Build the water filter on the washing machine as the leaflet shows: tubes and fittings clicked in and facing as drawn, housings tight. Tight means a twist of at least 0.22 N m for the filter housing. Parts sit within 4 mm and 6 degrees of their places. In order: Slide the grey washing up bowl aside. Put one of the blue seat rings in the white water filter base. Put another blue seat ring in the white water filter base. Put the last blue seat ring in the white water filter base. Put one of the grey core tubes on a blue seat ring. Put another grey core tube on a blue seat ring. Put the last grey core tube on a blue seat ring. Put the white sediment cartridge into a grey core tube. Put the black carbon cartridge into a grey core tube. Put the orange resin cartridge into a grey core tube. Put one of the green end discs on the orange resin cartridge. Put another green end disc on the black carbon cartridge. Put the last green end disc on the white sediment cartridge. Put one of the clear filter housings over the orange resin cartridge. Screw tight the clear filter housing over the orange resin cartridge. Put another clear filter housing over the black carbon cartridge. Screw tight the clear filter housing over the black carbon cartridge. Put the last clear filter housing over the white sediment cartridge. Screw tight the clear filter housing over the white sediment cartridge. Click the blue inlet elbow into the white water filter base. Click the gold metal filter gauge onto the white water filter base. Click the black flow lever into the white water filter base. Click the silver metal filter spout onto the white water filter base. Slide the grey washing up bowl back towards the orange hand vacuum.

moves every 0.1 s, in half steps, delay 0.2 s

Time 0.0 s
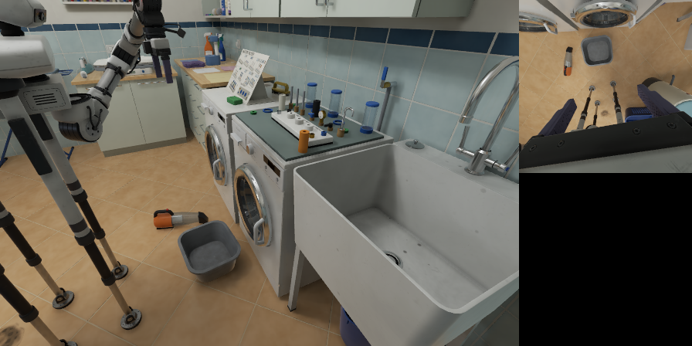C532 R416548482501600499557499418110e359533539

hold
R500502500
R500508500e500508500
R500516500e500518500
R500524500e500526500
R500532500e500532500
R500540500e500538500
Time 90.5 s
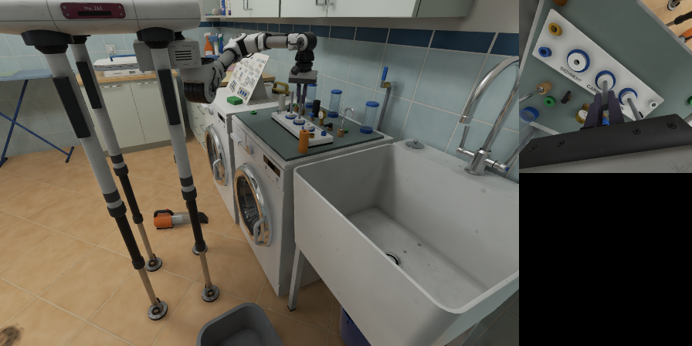C532 R545580519500600499405500532011e478530580

R500522500
R500524500
R502502501
hold
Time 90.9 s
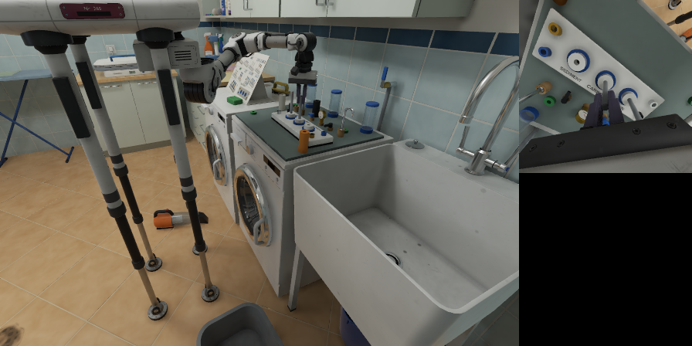C532 R545581519501600500405501532011e478530580

R500502500
hold
hold
hold
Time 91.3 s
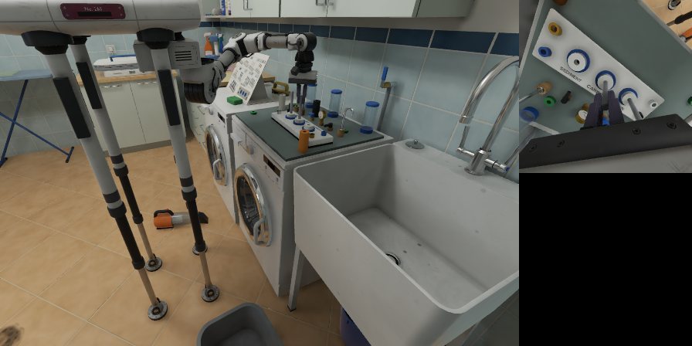C532 R545581519500600499405500532011e478530580

R500498500
R500496500
hold
hold
R500500500
hold
hold
hold
R500500500500500500519
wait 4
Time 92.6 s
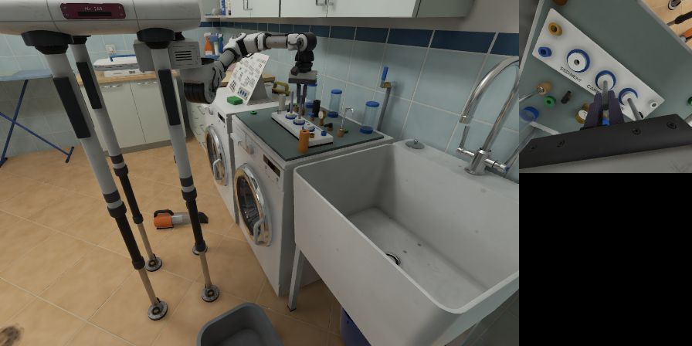C532 R545581519500600499405500532012e478530580

hold
R500492500
R500474500
R500460500499500502500
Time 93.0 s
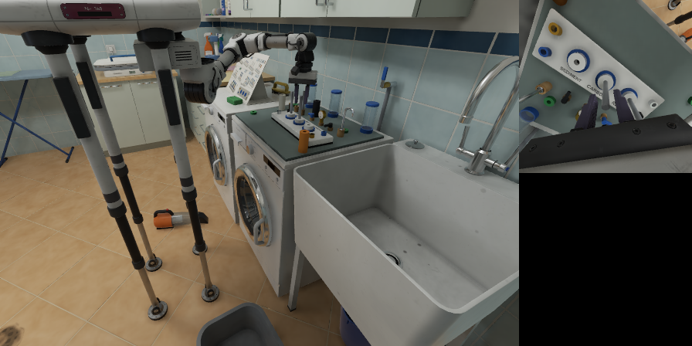C532 R545581519500600499405500532030e478530580

R500458500
R500464506e494480493
R505476521500498500500
R508488537502496501500
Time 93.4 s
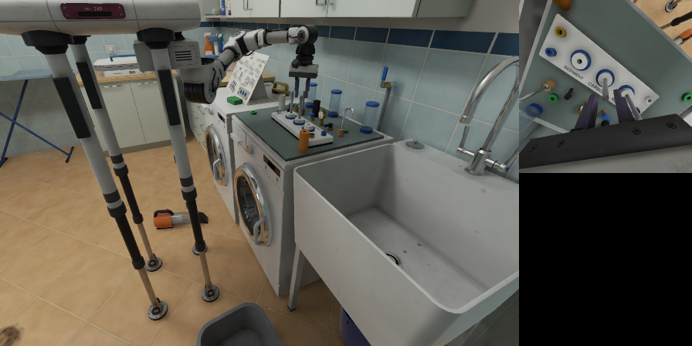C532 R545572519499600499405500532030e477526579

R513496558502494501500
R519500575500492500500
R522498591500492500500e473510516
R523498600501492498500e476506513
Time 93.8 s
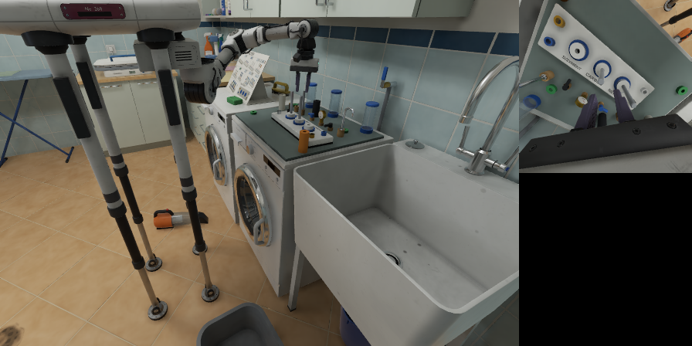C532 R547570529499600500404499529030e474528581

R525498601501490498500e481508510
R524504596502490501500e488512509
R520510590502492501500e495514507
R518516579501492498500e495514507
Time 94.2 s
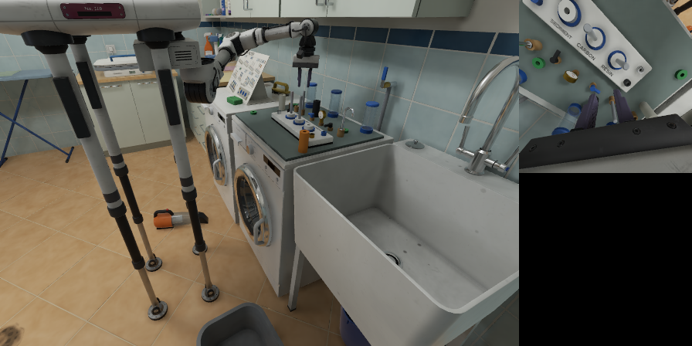C532 R553570551500600499403500522030e470530583

R514522565501494498500e498512506
R512524549502496501500
R507522532502496501500
R504518518
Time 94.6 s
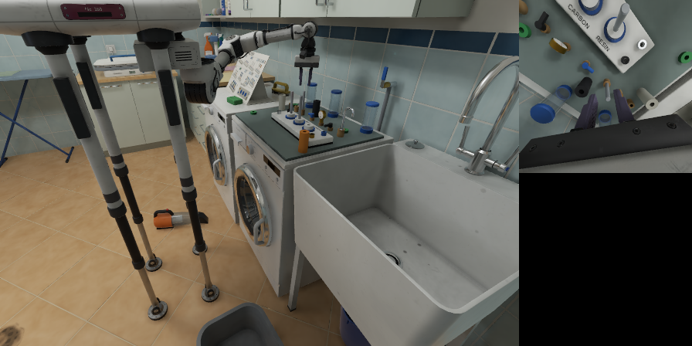C532 R556573567500600500402500517030e469533584

hold
hold
R500500500
hold
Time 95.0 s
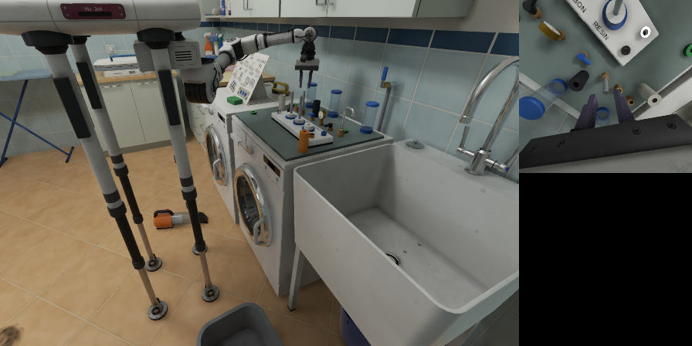C532 R557576571499600500401499516030e469534585

hold
R500520500498500499500
R499538502499500497500
R501548503
R499546502e495518507
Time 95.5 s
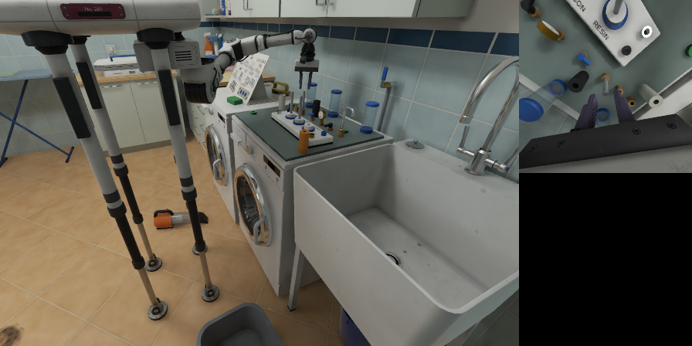C532 R557581571500600500401500516030e469537586

R500536500
R498524499
R500514500
R500504500
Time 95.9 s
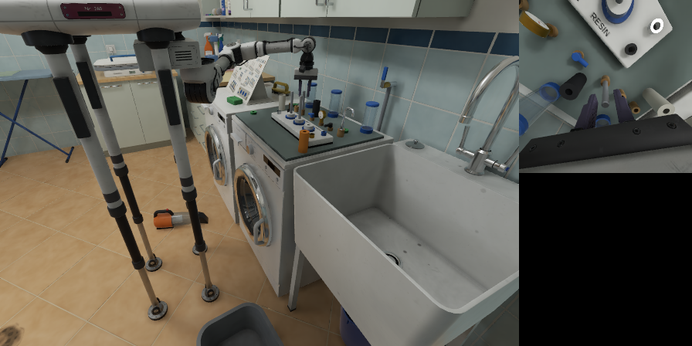C532 R557589571500600500401500516030e468540587

hold
hold
R500500500500500500470
hold
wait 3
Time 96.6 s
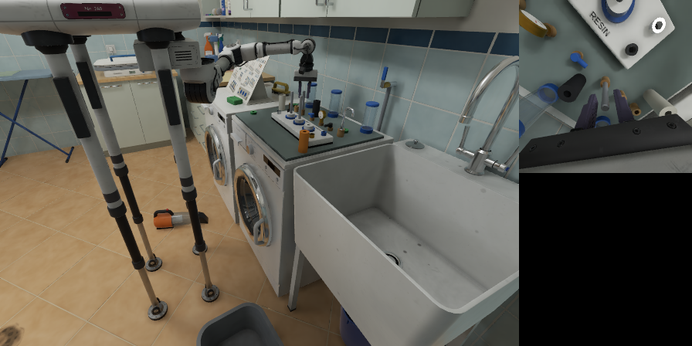C532 R557589571500600500401500516030e468541587

hold
hold
hold
R500498500
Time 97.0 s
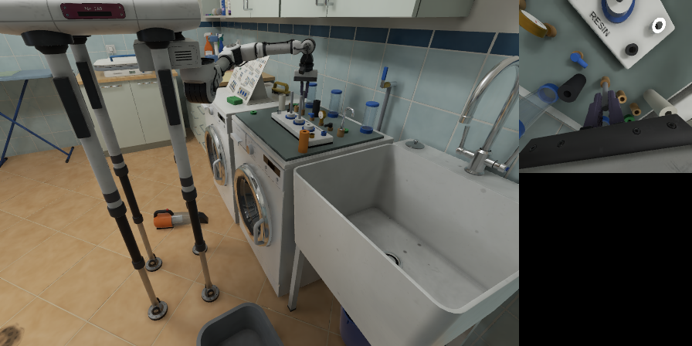C532 R557589571500600500401500516011e468541587

R500486500
R500470500
R500462500
R501460498499500502500e505476491
R499464485
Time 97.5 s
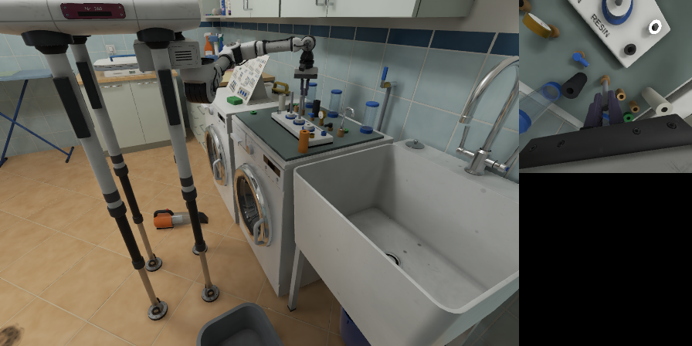C532 R557584571500600500401500516011e468539587

R498472470
R497478445
R496480424e512480490
R496480407e518476485
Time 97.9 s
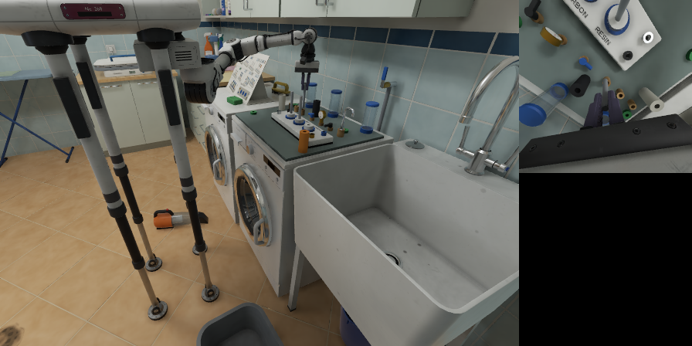C532 R556577564500600500401500516011e470535585

R496482396e526478482
R493486391e531480479
R493488391e534480476
R495490392e539482474
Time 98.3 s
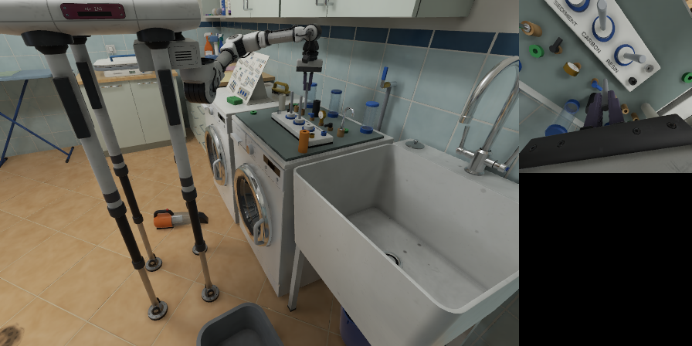C532 R555573542500600500401500516011e475530581

R495494392e543484471
R495498398e541484470
R493500408e540490472
R494500423e544514480
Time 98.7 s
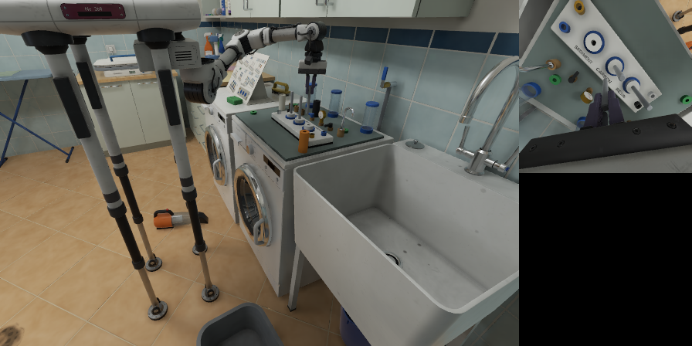C532 R554572519500600500401500516011e484526575

R496500437e540524485
R496504454
R497506469
R497504484
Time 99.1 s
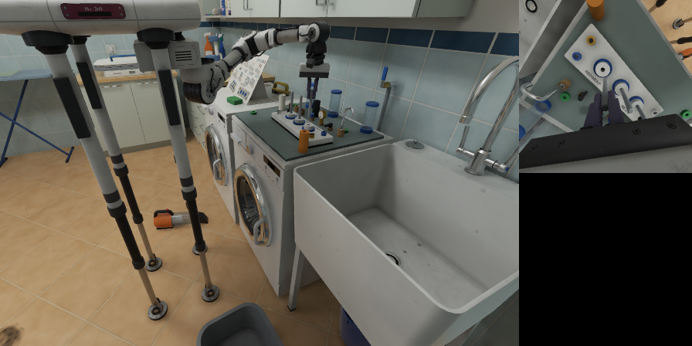C532 R553572505500600499401500516011e492528570

hold
hold
hold
hold
R501502498
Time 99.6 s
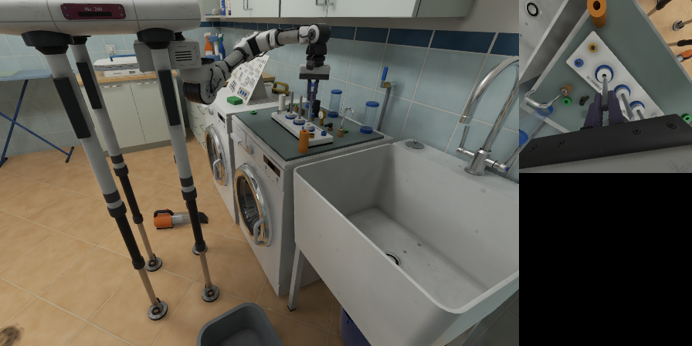C532 R553573503500600499401500516011e493528570

R500504494
R499504491
R499506491
R498508493
R500510496
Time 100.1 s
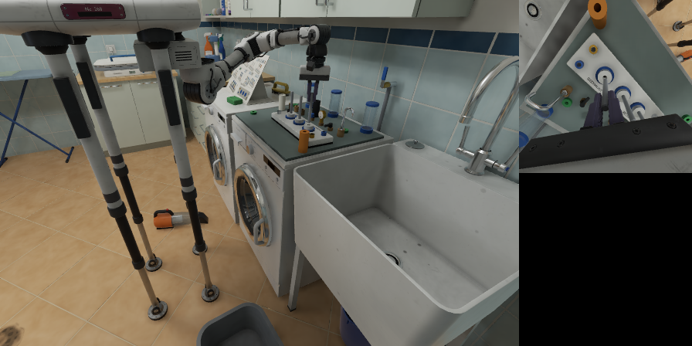C532 R552574501500600499401500516011e494528569

R501510498
R500510500
R500510500
R500512500
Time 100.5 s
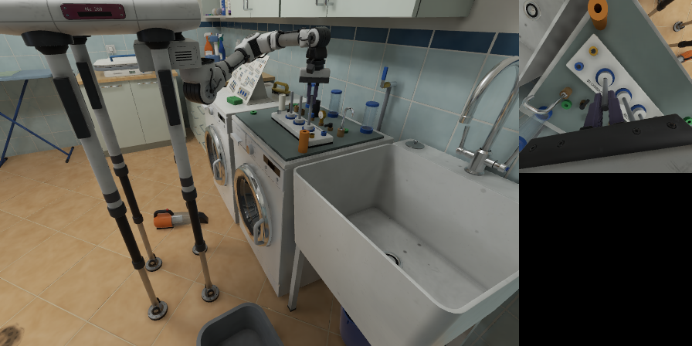C532 R552576500500600499401500516011e494530569

R500512500
R500510500
R500510500
R500512500
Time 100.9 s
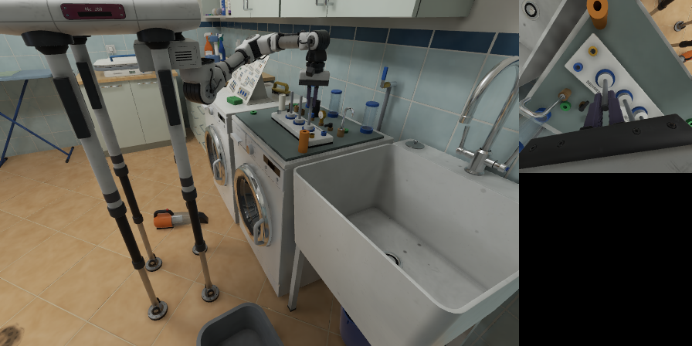C532 R552578500500600499401500516011e494531570

R500512500
R500510500e497498501
R500510500
R500512500
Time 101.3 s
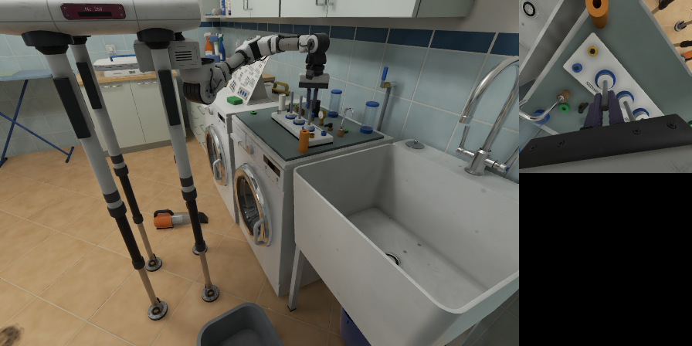C532 R552581500500600499401500516011e495532570

R500516500
R500520500500500500500
R499524502
R502502501
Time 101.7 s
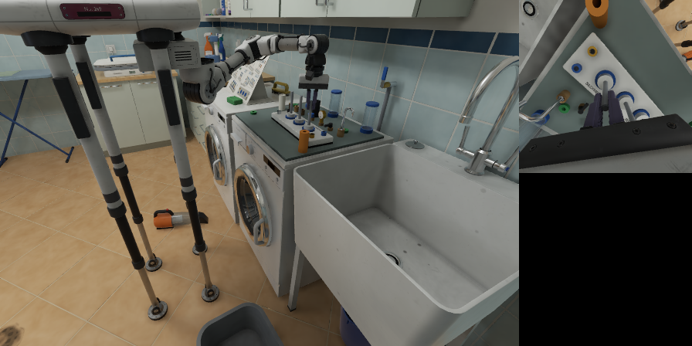C532 R552581500500600499401501516011e494532570

hold
hold
hold
hold
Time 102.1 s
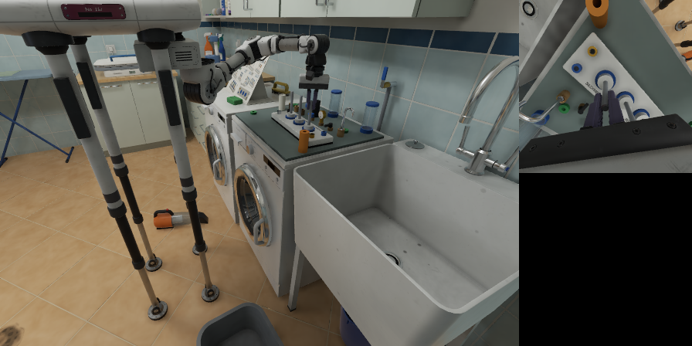C532 R552581500500600499401500516011e495532570

hold
R499498502
R499496502
hold
hold
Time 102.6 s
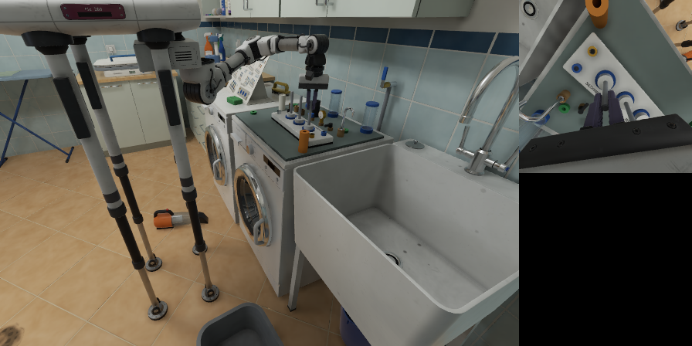C532 R552581500500600499401500516011e494532570

R500500500
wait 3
R500500500500500500540
R500500500500500500540
R500500500500500500540
R500500500500500500540
R500500500500500500532
hold
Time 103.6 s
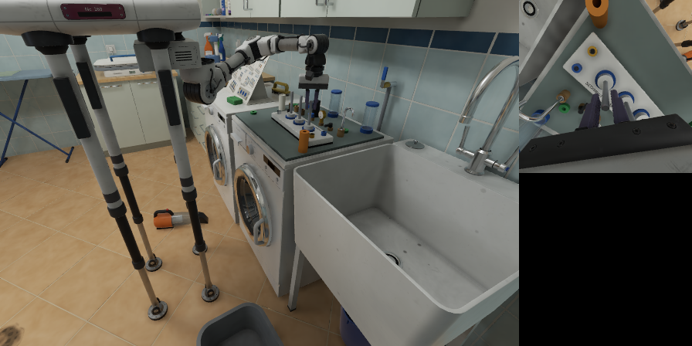C532 R552581500500600499401500516035e494532570

hold
hold
R500492500
R499472502499500502500
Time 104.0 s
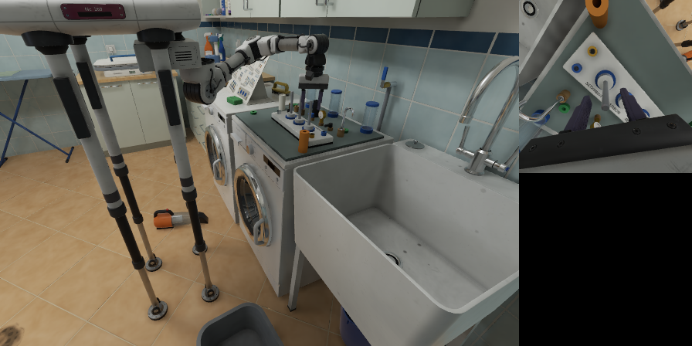C532 R552581500500600499401500516053e494532570

R499458502
R499456502
R497462508e490480498
R488474526e476488513
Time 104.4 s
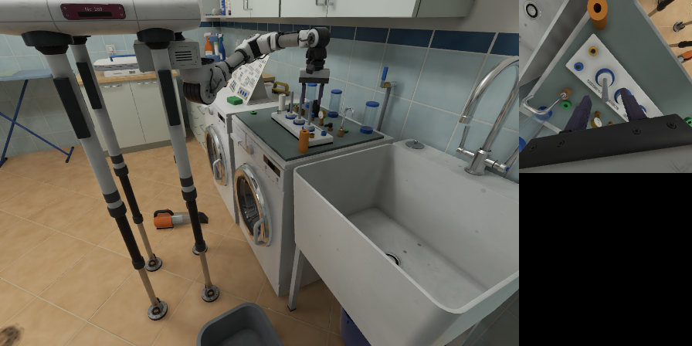C532 R552573501500600499401500516053e494529569

R479484546497500501500e459500530
R471492568496500500500e444512543
R466494586496500500500e432522552
R464496598495500502500e424526551
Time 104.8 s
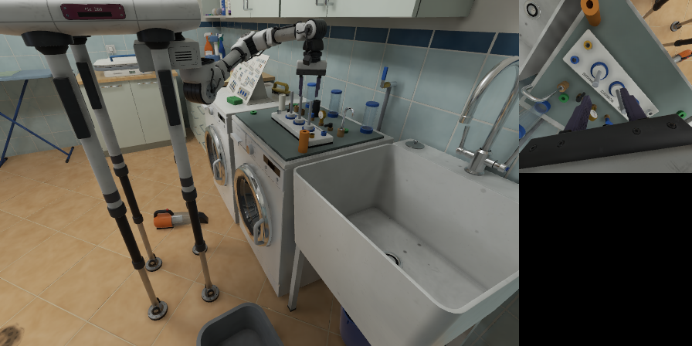C532 R548569510500600497401500516053e486529575

R467500603e424526545
R470504606497502501500e426528539
R474508606e425514530
R478518607e422496520
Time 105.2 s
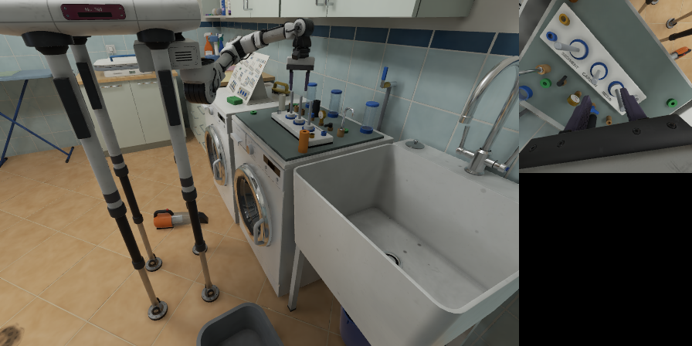C532 R541569532499600494401500517053e469535585

R480526606e430502517
R483534605e443522517
R485540603504500500500e454530515
R486542603e454514509
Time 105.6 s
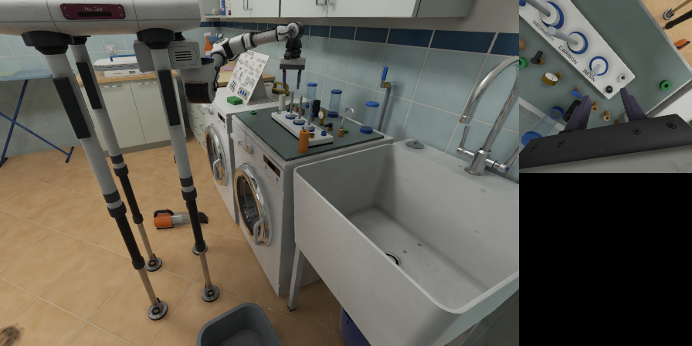C532 R536574556499600494401500517053e454537589

R487540600504498500500e454494502
R488532598504498500500e463496501
R488524590504500500500e475510504
R491520576504500500500e486512503
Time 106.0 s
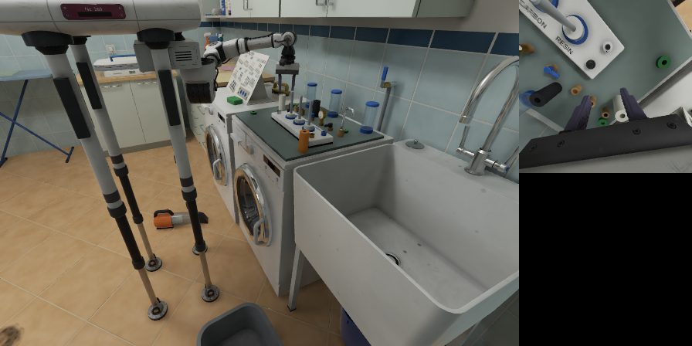C532 R533583578499600497401500516053e445539591

R493514559504500500500
R495512543
R499510527503500499500
R500506513
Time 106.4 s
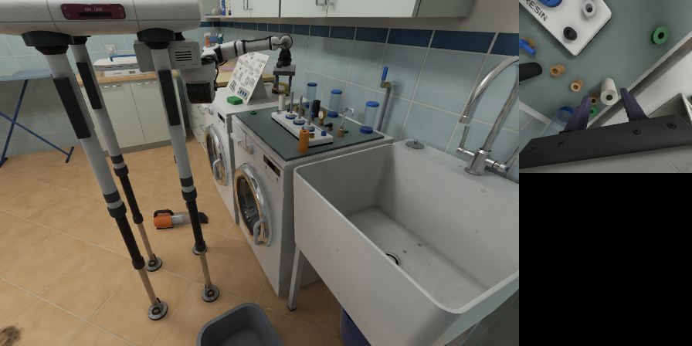C532 R532586591499600499401499517053e442542591

hold
hold
hold
hold
R499516502
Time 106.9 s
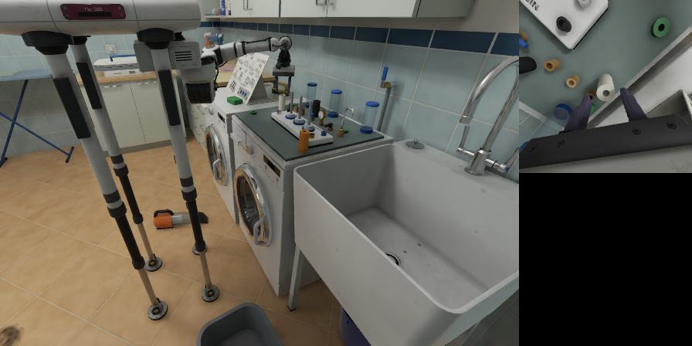C532 R532587593500600500401500516053e442542591

R499532502500498500500
R499540502e495514502
R500538500
R500530500
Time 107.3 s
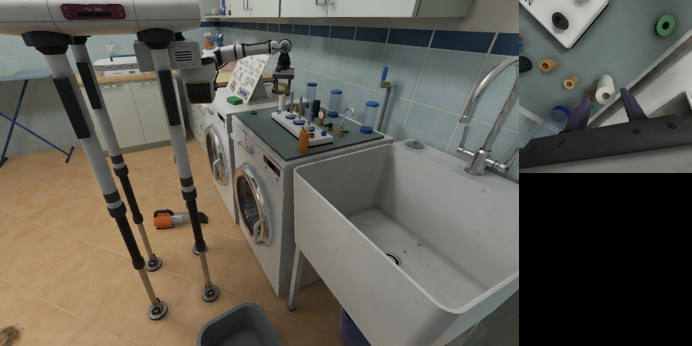C532 R532593593500600500401500516053e442545592

R500522500
hold
R500502500
hold
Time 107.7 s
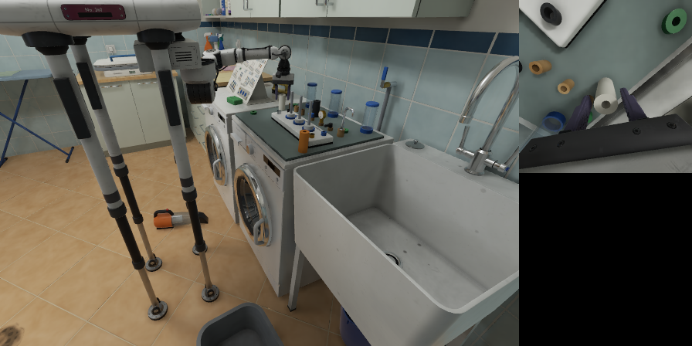C532 R532598593500600500401500516053e441547592

hold
R500500500500500500460
R500500500500500500460
R500500500500500500460
R500500500500500500460
R500500500500500500465
hold
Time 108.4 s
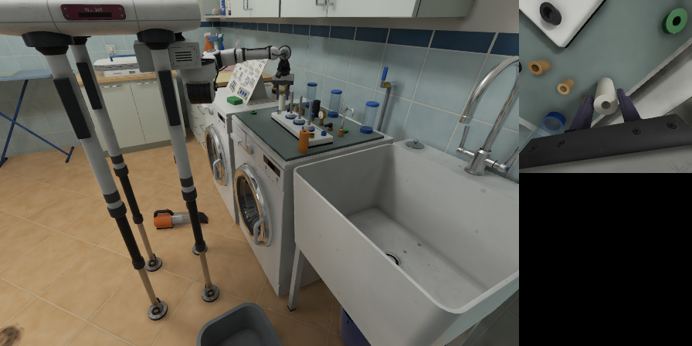C532 R532598594500600500401500516035e441547592

R500492500
R500478500
R500458494501500498500
R503438486e505464493
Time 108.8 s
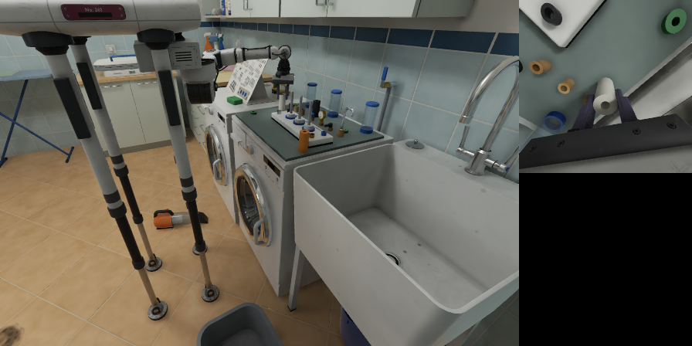C532 R532596594500600500401500515035e441546592

R506422472500500500500e510456491
R510414455e519452488
R514414439e524452486
R517420430e529454485
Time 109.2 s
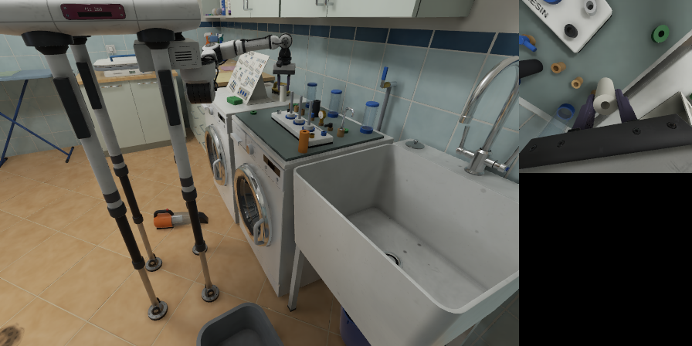C532 R533580587501600500401501515035e443538590

R519430420e531458484
R522438412e537458481
R521448408e539462480
R523458404e542466479
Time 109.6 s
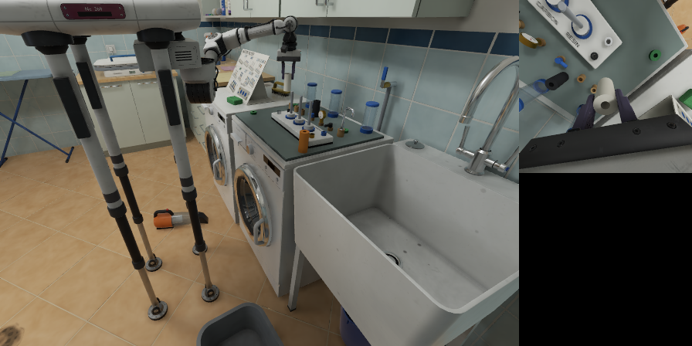C532 R537564570501600500401500516035e450528587

R522470399e547470477
R523478396e549472476
R524484394
R524488394e570500479
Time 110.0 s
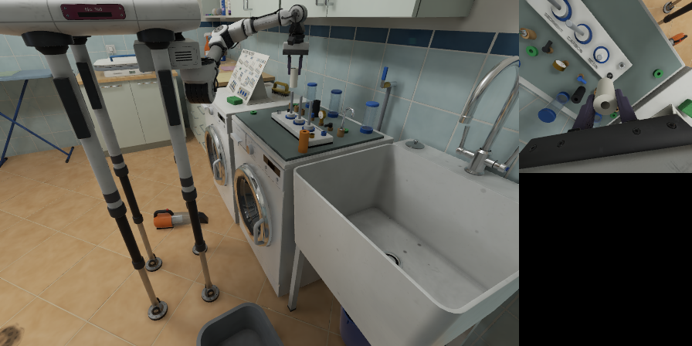C532 R542557548500600500401500516035e460521581

R524494394
R524498394
R523498398e570500466
R522500406e572510467
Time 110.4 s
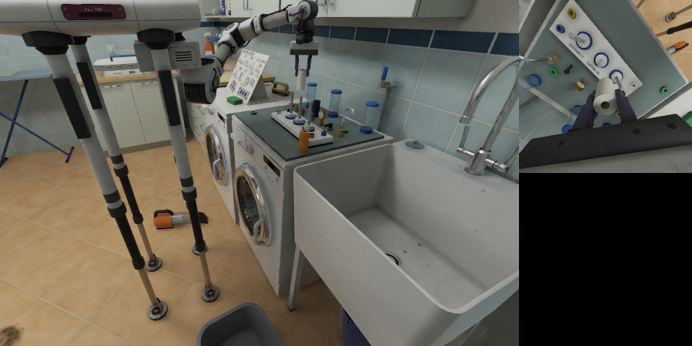C532 R547555524500600500401500515035e476519575

R519502420
R515504431
R511504447
R509506463
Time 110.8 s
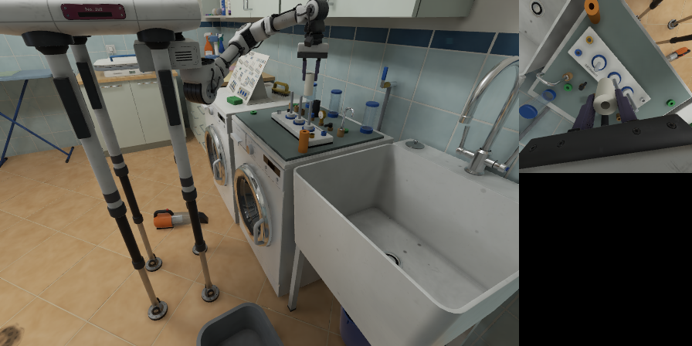C532 R551555506500600500401500516035e489520568

R506506479
hold
R499500497
hold
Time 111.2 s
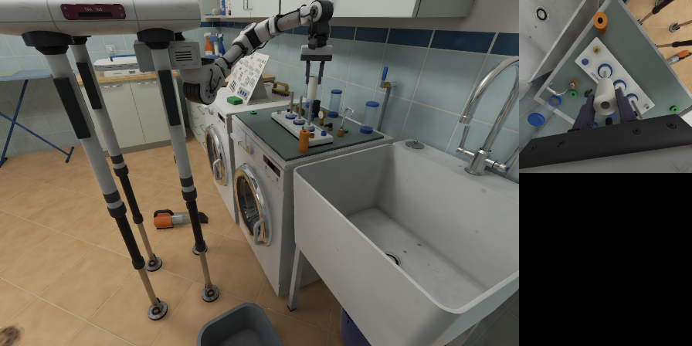C532 R552556501500600500401500515035e492520565

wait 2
R500502500
R501504498
R500508496
R499508497e499496497
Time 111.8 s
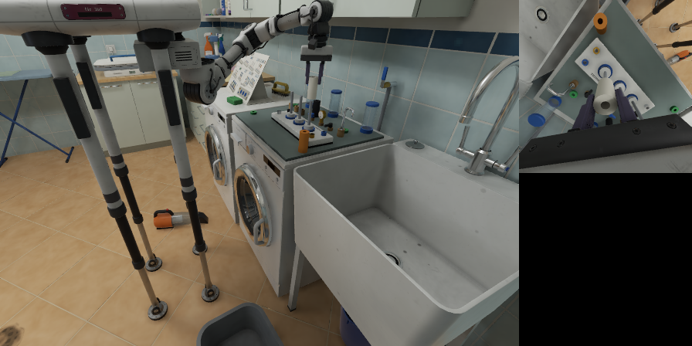C532 R552557500500600499401500516035e493520565

R500508500
R500510500
R500512500
R500510500
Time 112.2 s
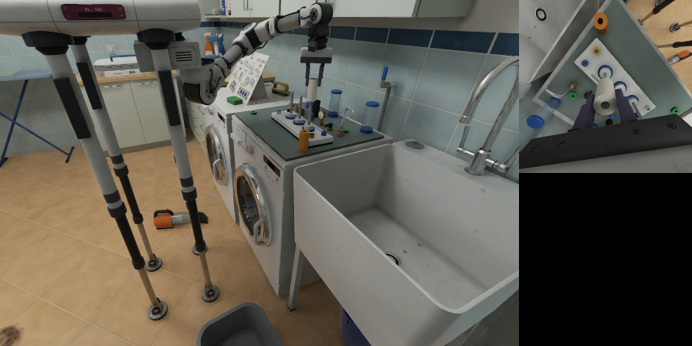C532 R552559500500600499401500516035e492520565

R500508500
R500508500
R500508500
hold
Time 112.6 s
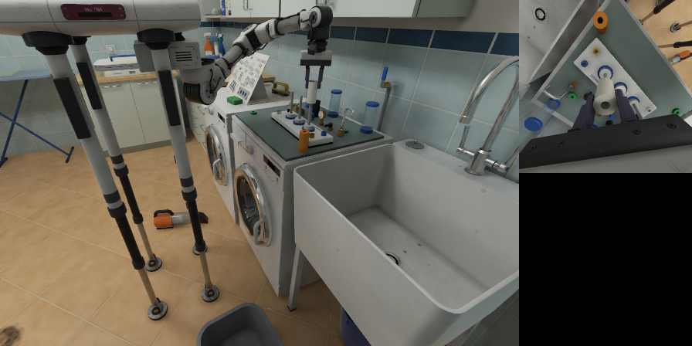C532 R552561500500600499401500516035e493522566

hold
hold
R500520500
R499542497e504516508
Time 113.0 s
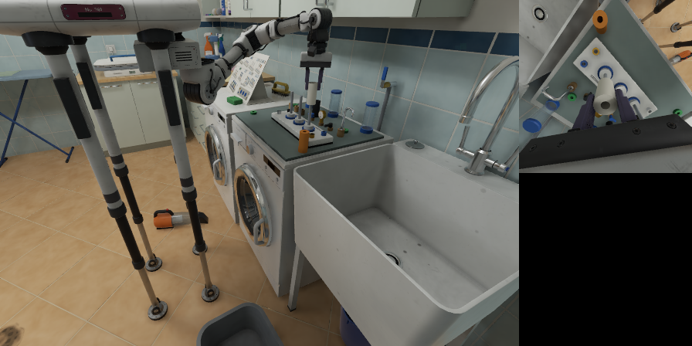C532 R552562500500600499401500516035e493522566

R499560497e503520510
R500570500e505526510
R500568500500502500500e507530511
R500558500e505526508
